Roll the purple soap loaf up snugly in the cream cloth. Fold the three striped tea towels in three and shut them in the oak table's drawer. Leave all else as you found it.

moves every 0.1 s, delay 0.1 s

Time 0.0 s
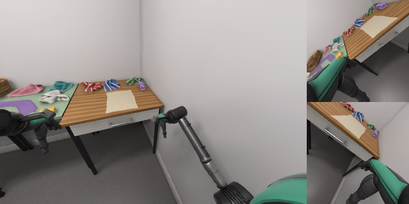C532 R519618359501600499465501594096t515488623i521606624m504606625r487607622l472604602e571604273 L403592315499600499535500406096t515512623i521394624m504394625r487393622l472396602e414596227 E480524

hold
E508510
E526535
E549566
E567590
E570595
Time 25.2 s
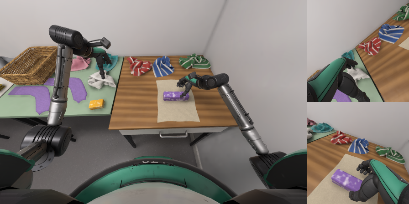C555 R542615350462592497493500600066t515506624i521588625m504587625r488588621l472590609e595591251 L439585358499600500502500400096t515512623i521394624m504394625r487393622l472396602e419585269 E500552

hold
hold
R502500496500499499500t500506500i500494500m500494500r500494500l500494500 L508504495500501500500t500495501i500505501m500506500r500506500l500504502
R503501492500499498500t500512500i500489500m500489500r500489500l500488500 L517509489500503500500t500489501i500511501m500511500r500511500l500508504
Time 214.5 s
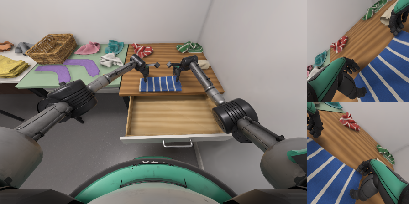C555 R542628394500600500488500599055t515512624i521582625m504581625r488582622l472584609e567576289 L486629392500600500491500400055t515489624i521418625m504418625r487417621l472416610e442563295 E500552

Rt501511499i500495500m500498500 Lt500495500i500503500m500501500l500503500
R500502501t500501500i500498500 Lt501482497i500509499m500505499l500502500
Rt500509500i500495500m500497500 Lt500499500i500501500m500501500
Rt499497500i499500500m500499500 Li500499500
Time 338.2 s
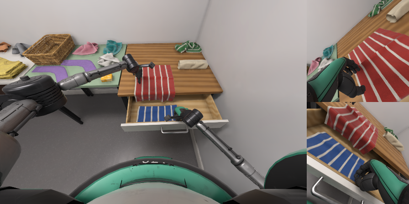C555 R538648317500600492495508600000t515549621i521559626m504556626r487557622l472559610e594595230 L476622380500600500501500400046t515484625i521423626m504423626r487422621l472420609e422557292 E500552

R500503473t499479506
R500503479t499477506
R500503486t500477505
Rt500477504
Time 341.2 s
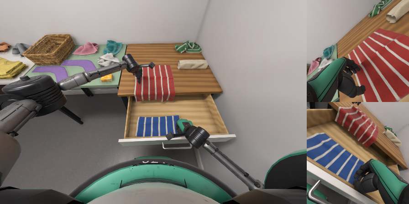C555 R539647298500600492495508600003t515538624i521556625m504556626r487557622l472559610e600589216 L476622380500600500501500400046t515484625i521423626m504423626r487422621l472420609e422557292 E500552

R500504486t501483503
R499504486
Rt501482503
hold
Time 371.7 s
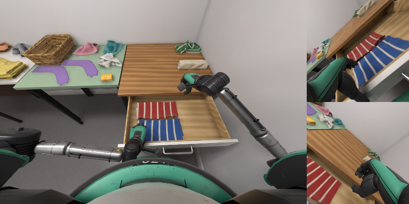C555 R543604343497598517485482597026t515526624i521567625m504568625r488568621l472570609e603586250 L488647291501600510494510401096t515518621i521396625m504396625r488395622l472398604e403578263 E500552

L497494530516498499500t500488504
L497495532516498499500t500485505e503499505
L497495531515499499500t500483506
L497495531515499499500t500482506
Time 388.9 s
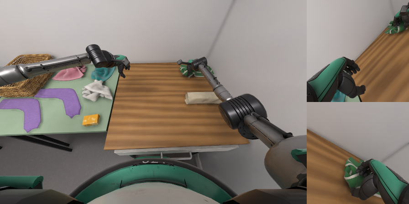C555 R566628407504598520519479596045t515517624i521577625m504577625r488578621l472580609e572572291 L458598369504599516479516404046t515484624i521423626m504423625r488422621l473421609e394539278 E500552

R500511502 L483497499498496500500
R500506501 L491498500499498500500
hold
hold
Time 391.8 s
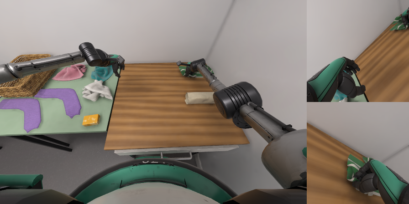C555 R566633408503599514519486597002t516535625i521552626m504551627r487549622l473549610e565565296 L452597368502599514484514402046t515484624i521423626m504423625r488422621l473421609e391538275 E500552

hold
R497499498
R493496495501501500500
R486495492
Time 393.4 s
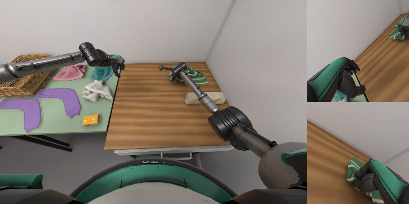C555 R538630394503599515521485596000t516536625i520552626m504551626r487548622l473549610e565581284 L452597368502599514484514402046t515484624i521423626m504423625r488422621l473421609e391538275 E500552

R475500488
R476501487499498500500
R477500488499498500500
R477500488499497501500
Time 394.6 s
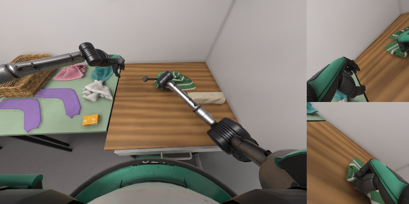C555 R512630374500599514501486599000t516536625i520552626m504551626r487548622l473549610e565588277 L452597368502599514484514402046t515484624i521423626m504423625r488422621l473421609e391538275 E500552

R489500489500495500500
R495500494
hold
hold
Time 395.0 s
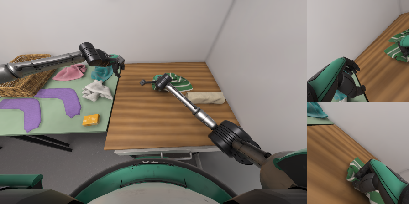C555 R509630370500599514495486599000t516536625i520552626m504551626r487547622l473549610e566590275 L452597368502599514484514402046t515484624i521423626m504423625r488422621l473421609e391538275 E500552

R500500501
hold
R497500499500499500500
R495500497500497500500
R490500493499494500500
R487500490499491500500
R484500489499490500500
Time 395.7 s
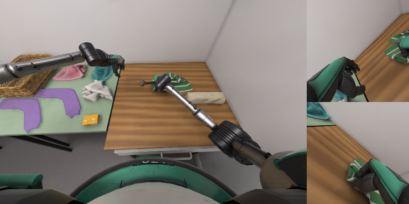C555 R507630369499599514491486599000t516536625i520552626m504551626r487547622l473549610e567590274 L452597368502599514484514402046t515484624i521423626m504423625r488422621l473421609e391538275 E500552

R485501489500490500500
R484500489500490500500
R484500488499490500500
R485500488499490500500
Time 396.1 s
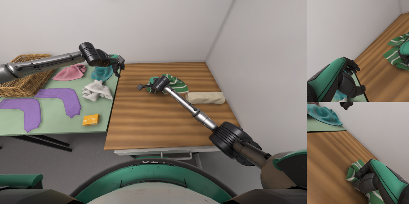C555 R500631364497599513477487596000t516536625i520552626m504551626r487547622l473549610e567590274 L452597368502599514484514402046t515484624i521423626m504423625r488422621l473421609e391538275 E500552

R487500488499489500500
R490501486499489500500
R492501485499489500500
R494501485499489500500
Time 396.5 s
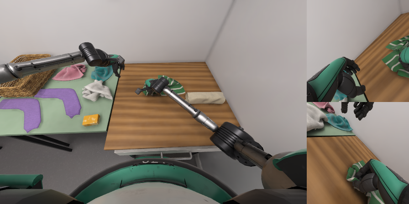C555 R495631359496599511463488592000t516536625i520552626m504551626r487547622l473549610e569590273 L452597368502599514484514402046t515484624i521423626m504423625r488422621l473421609e391538275 E500552

R495500485499488500500
R494500485499488500500
R494500484499488499500
R494500485499489499500
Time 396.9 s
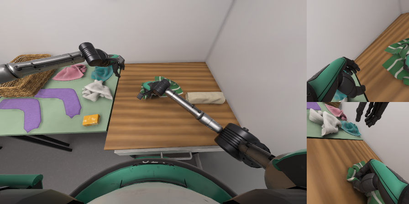C555 R492631352495599509448489585000t516536625i520552626m504551626r487547622l473549610e572590272 L452597368502599514484514402046t515484624i521423626m504423625r488422621l473421609e391538275 E500552

R495500485499489500500
R496501484499489500500
R497501483499488499500
R499501482499488499500
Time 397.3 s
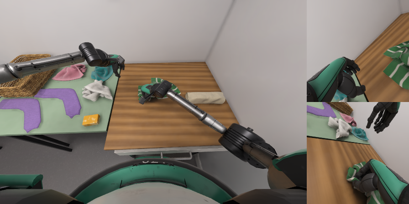C555 R490631346494600507435491576000t516536625i520552626m504551626r487547622l473549610e576589272 L452597368502599514484514402046t515484624i521423626m504423625r488422621l473421609e391538275 E500552

R500500481499489500500
R501501480499489500500
R501501480499489499500
R501501483499490499500
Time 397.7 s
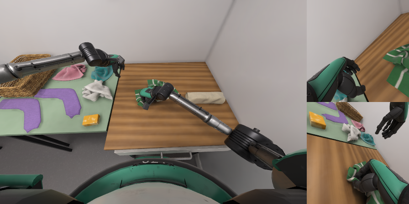C555 R490631338494600506424492564000t516536625i520552626m504550626r487547622l473549610e580589271 L452597368502599514484514402046t515484624i521423626m504423625r488422621l473421609e391538275 E500552

R500501486499492500500
R500500492499495500500
hold
hold
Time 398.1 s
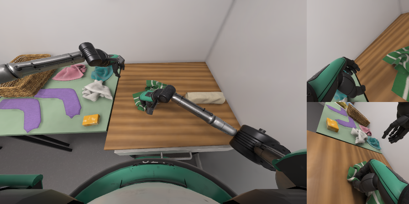C555 R490631332494600504417493555000t516536625i520552626m504551626r487547622l473549610e583588270 L452597368502599514484514402046t515484624i521423626m504423625r488422621l473421609e391538275 E500552

R500500500
hold
hold
Rt500519493i500489496m501495497r500502500l499502500
Rt499505497i501502499m500507499r499512502l498509501
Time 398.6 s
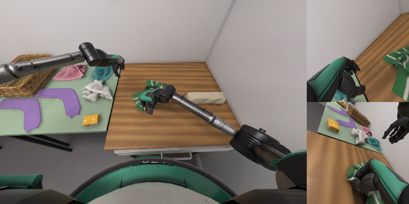C555 R490631332494600504417493555000t516536625i520552626m504551626r487547622l473549610e583588270 L452597368502599514484514402046t515484624i521423626m504423625r488422621l473421609e391538275 E500552

Rt499488499i501517501m500516500r499523501l498522501
Rt498480500i500521500m500519500r500525501l500523500
Rt499478500i499520499m501515499r501515499
Rt499488500i499512498m500513499r501510499l501509499
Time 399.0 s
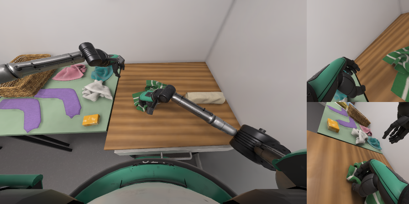C555 R490631332494600504417493555029t515524625i521569627m504567626r487570623l471571610e583588270 L452597368502599514484514402046t515484624i521423626m504423625r488422621l473421609e391538275 E500552

Rt500496500i500505499l501506499
Rm500505500
Rt500501500
Rl500501500
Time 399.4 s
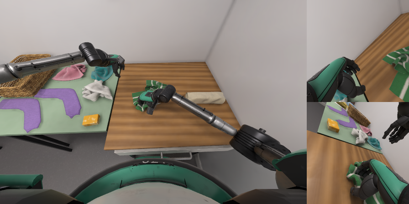C555 R490631332494600504417493555044t515517624i521577625m504577625r487577622l473578609e583588270 L452597368502599514484514402046t515484624i521423626m504423625r488422621l473421609e391538275 E500552

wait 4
R500498500
R500495500
R501491500
R501487499500502500500
R501484499500503500500
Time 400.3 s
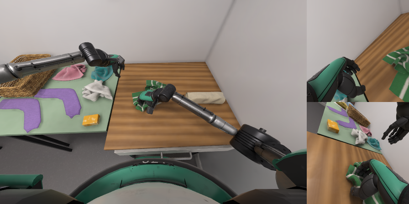C555 R490630332494600504417493555044t515517624i521577625m504577625r487577622l472579609e584587271 L452597368502599514484514402046t515484624i521423626m504423625r488422621l473421609e391538275 E500552

R502484499500503500500
R503484501500504500500e504495504
R505484502500505500500
R506484504500507500500
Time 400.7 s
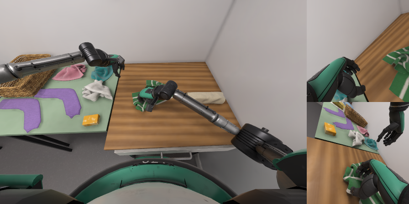C555 R491623331494600504419493559044t515517624i521577625m504577625r487577622l472579609e585586271 L452597368502599514484514402046t515484624i521423626m504423625r488422621l473421609e391538275 E500552

R506485503499507500500
R504486503500506500500
R504489503500505500500
R503493502500504500500
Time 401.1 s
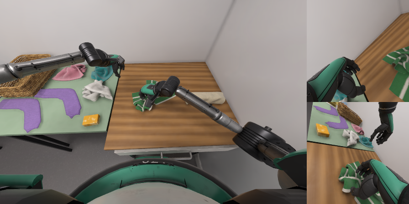C555 R493617333495600505425493566044t515517624i521577625m504577625r487577622l472579609e586586272 L452597368502599514484514402046t515484624i521423626m504423625r488422621l473421609e391538275 E500552

R501496501
hold
hold
hold
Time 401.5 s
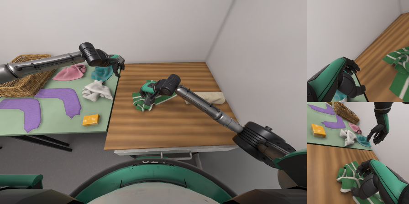C555 R494615333495600505428493569044t515517624i521577625m504577625r487577622l472579609e586585272 L452597368502599514484514402046t515484624i521423626m504423625r488422621l473421609e391538275 E500552

R504500502500503500500
R507499505500507500500
R512498508500512500500
R515497510500516500500
R517497510500518500500
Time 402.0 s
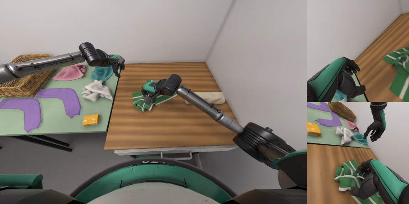C555 R497615335495600506434493575044t515517624i521577625m504577625r487577622l472579609e586586271 L452597368502599514484514402046t515484624i521423626m504423625r488422621l473421609e391538275 E500552

R516497510500518500500
R516498511500517500500
R517498511500517500500
R517498511500518499500
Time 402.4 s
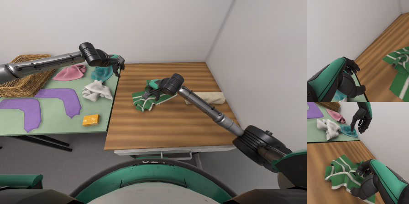C555 R503613340496600507455492589044t515517624i521577625m504577625r487577622l472579609e586587269 L452597368502599514484514402046t515484624i521423626m504423625r488422621l473421609e391538275 E500552

R516498511499518499500
R516499511499518500500
R516500510499517500500
R515501509499517500500
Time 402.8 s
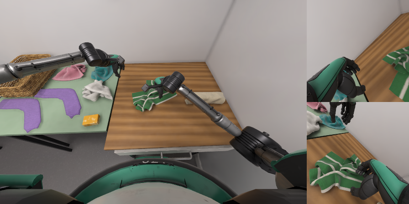C555 R510613344498600506479493598044t515517624i521577625m504577625r487577622l472579609e583589269 L452597368502599514484514402046t515484624i521423626m504423625r488422621l473421609e391538275 E500552

R515502510499518500500
R515502510499518500500
R515502510499517499500
R515502510499517499500
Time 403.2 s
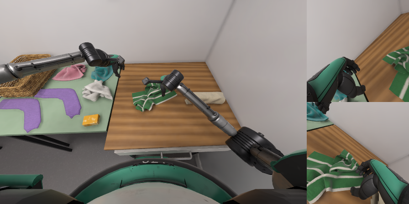C555 R517613348499600505504495600044t515517624i521577625m504577625r487577622l472579609e580590269 L452597368502599514484514402046t515484624i521423626m504423625r488422621l473421609e391538275 E500552

R515502510499518500500e493499506
R516502510499518500500
R515503510499517500500
R513504509499517500500
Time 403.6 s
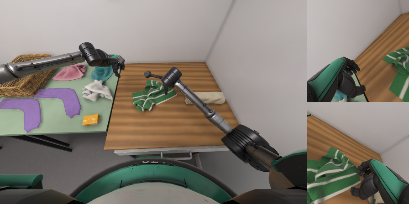C555 R523614352501600504529496596044t515517624i521577625m504577625r487577622l472579609e577590271 L452597368502599514484514402046t515484624i521423626m504423625r488422621l473421609e391538275 E500552

R512505508499517500500
R511506507499518500500
R510507507499518501500
R509508508499517501500
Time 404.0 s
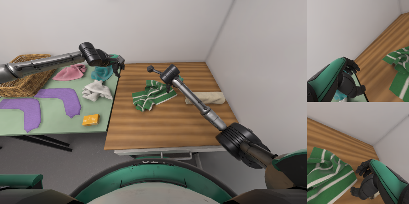C555 R528616356501600502552498586044t515517624i521577625m504577625r487577622l472579609e572590273 L452597368502599514484514402046t515484624i521423626m504423625r488422621l473421609e391538275 E500552

R509507507499517500500
R508506506499514500500
R506504504499510500500
R503502502500505500500
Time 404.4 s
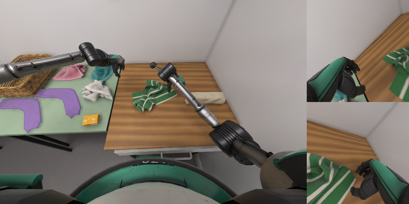C555 R532619358500600500570499571044t515517624i521577625m504577625r487577622l472579609e567589275 L452597368502599514484514402046t515484624i521423626m504423625r488422621l473421609e391538275 E500552

R501500501500502500500
R500500500
hold
R500501500
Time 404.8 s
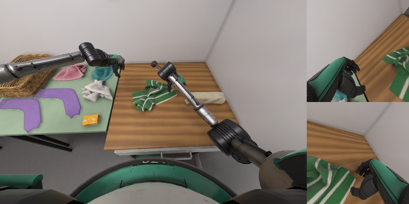C555 R532620359500600500573500568044t515517624i521577625m504577625r487577622l472579609e566589276 L452597368502599514484514402046t515484624i521423626m504423625r488422621l473421609e391538275 E500552

R500504501500502500500
R500509501500505500500
R499514502500508500500
R498518502500509500500
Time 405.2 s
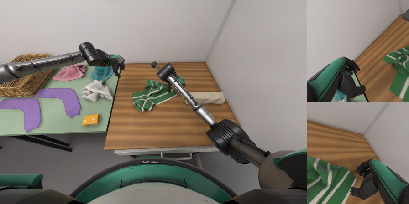C555 R532622359500600500576500564044t515517624i521577625m504577625r487577622l472579609e565589276 L452597368502599514484514402046t515484624i521423626m504423625r488422621l473421609e391538275 E500552

R498520502500508500500
R499521502500506500500
R499517501
R500512500500502500500
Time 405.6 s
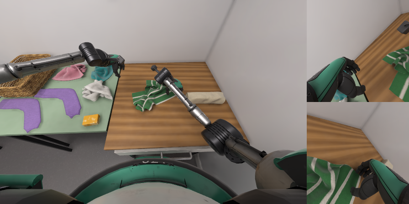C555 R532631360500600500583500556044t515517624i521577625m504577625r487577622l472579609e560589276 L452597368502599514484514402046t515484624i521423626m504423625r488422621l473421609e391538275 E500552

R499506500
hold
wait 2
R501501500
hold
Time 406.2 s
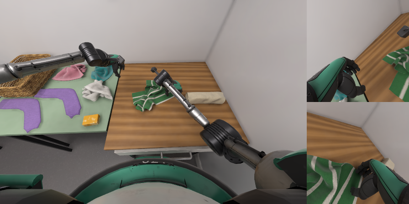C555 R531633360500600500583500555044t515517624i521577625m504577625r487577622l472579609e559589275 L452597368502599514484514402046t515484624i521423626m504423625r488422621l473421609e391538275 E500552

R500502500
hold
R500500500
hold
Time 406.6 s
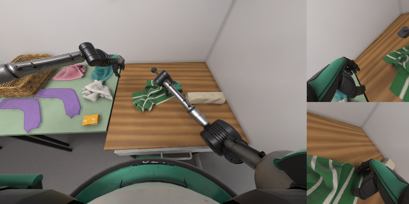C555 R532633360500600500583500555044t515517624i521577625m504577625r487577622l472579609e559589275 L452597368502599514484514402046t515484624i521423626m504423625r488422621l473421609e391538275 E500552

hold
hold
R500501500
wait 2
Rt500501500i500499500r500498500l500499500
Rt500507500i500493500m500494500r500493500l500493500
Rt500512500i500488500m500489500r500487500l500488500
Rt500512500i500488500m500489500r500488500l500488500
Rt500501500i500499500m500501500r500496500l500496500
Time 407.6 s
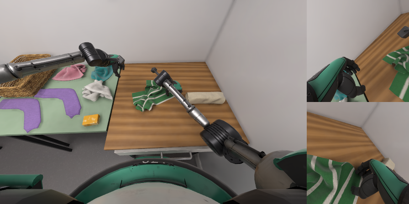C555 R532633360500600500583500555034t515522625i521571625m504572625r487570622l472572609e559590275 L452597368502599514484514402046t515484624i521423626m504423625r488422621l473421609e391538275 E500552

Rt501506499i500497499m500499500r500496500l500496500
Rt501510497i500495498m500498499r500497500l500496500
hold
hold
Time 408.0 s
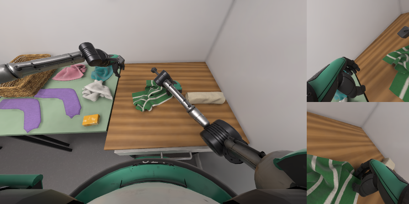C555 R532634360500600500583500555020t515531624i521565625m504567625r487563622l472565609e559590275 L452597368502599514484514402046t515484624i521423626m504423625r488422621l473421609e391538275 E500552

hold
Rt500502499i499498500m500499500
R500500500t501510497i499494499m500496500
Rt502517493i499490497m500494498r500499500
Rt502516493i500491497m500494498r500498500l500499500
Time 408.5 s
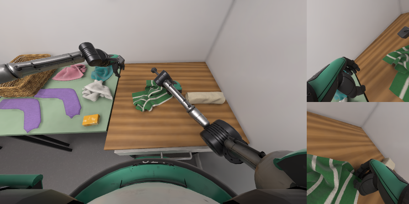C555 R532634360500600500583500555006t516540621i521559623m504564624r487561622l472563609e559590275 L452597368502599514484514402046t515484624i521423626m504423625r488422621l473421609e391538275 E500552

Rt501514494i500491497m500495499r500497500l500498500
hold
Ri499490497m500497500l500498500
Rt501514494i499488496m500496499r500498500l500497500
hold
Rt502515493m500496499r500498500l500498500
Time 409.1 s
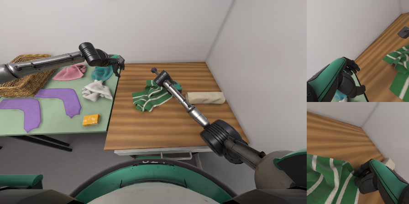C555 R532634360500600500583500555000t516544620i520558624m504558623r487557622l472559609e559590275 L452597368502599514484514402046t515484624i521423626m504423625r488422621l473421609e391538275 E500552

Rt502516493i500487496r500498500l500498500
R500501500
Rm500496499r500498500
Rt502517492i499486495m500495499l500499500
R500501500t502518492r500498500l500498500 L501501501
R501499501500499500500e505499502 L504503502499500500500
R502497502500497500500t502519492i499485495m501495498e507498502 L508505504498499500500
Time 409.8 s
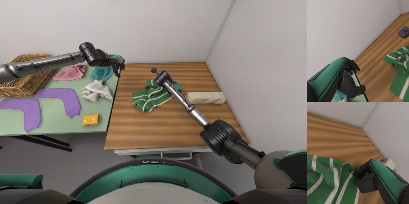C555 R532634360500600500583500555000t516544621i520557625m504556624r487554622l472556609e559590275 L452598369502599514484514402046t515484624i521423626m504423625r488422621l473421609e391538275 E500552

R504494503500495500500t502519491r500498500l500499500 L513508506497499500500
R505492504500494501500i500484494l500499500 L516511508497498501500
R508495506500490500500t502520491m500495498l500498500 L517512508498498501500
R509497508500487500500 L517510508499498500500
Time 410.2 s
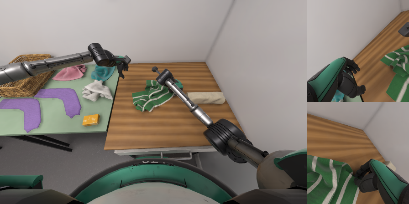C555 R533631361500600500579500561000t516545622i521557626m504555624r487552622l472554609e562589276 L458602371501600510486510401046t515484624i521423626m504423625r488422621l473421609e396539280 E500552

R510499509500486500500 L516509507499498500500
R510498510500485500500t502520490i498483493m500494497r500499500 L515509507498498500500
R510499509500485500500 L515510507
R511498509500485500500 L516510507498499500500
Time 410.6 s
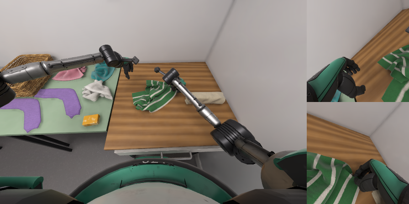C555 R537631365500600500565500576000t516546622i523557626m504555624r487551622l472553609e568589275 L464605374501600507489508401046t515484624i521423626m504423625r488422621l473421609e402542285 E500552

R511498509501486500500 L516509507498498501500
R511498510501486500500 L516508507
R510500509500485500500 L515509506499498500500e516502510
R509500509500485500500 L514509505
